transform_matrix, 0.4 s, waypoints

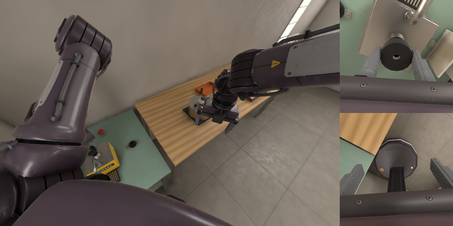R 442 -41 378, 0 0 -100, 0 -100 0, 110. L 217 497 201, 0 0 -100, -96 27 0, 49. Base. Camera 129 29 764, 62 23 -75, 34 -94 0
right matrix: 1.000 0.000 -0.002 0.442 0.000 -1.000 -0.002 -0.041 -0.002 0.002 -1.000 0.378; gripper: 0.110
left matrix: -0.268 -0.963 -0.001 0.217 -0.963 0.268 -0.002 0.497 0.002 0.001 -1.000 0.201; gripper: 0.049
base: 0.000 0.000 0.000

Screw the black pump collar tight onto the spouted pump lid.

right matrix: 1.000 0.000 -0.002 0.442 0.000 -1.000 -0.002 -0.041 -0.002 0.002 -1.000 0.379
left matrix: -0.271 -0.963 -0.007 0.218 -0.963 0.271 -0.001 0.497 0.003 0.006 -1.000 0.193; gripper: 0.039
